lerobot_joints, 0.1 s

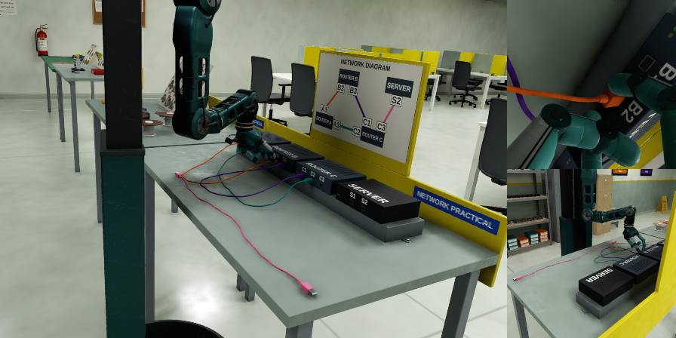R joints -37 -7 114 0 -107 27, 374 171 923, 63 12 -77, 75 14 64, 37, tips 0 29 106, 23 13 153, -22 12 153. Torso joints 812. Base. Camera -152 -1222 1369, 31 90 -30, 95 -31 7
{"j1.pos": -37.3, "j2.pos": -7.1, "j3.pos": 114.0, "j4.pos": 0.1, "j5.pos": -106.9, "j6.pos": 26.8, "grip.pos": 25, "thumb_x.pos": 0.0, "thumb_y.pos": 29.2, "thumb_z.pos": 105.9, "index_x.pos": 23.2, "index_y.pos": 13.4, "index_z.pos": 153.0, "middle_x.pos": -21.6, "middle_y.pos": 12.5, "middle_z.pos": 152.6, "t1.pos": 811.6, "forward.pos": 0.0, "left.pos": 0.0, "turn_left.pos": 0.0}

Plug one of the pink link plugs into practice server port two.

{"j1.pos": -37.3, "j2.pos": -7.1, "j3.pos": 114.0, "j4.pos": 0.1, "j5.pos": -106.9, "j6.pos": 26.8, "grip.pos": 27, "thumb_x.pos": 0.0, "thumb_y.pos": 30.0, "thumb_z.pos": 106.6, "index_x.pos": 23.1, "index_y.pos": 13.3, "index_z.pos": 153.0, "middle_x.pos": -23.5, "middle_y.pos": 14.1, "middle_z.pos": 152.3, "t1.pos": 811.6, "forward.pos": 0.0, "left.pos": 0.0, "turn_left.pos": 0.0}
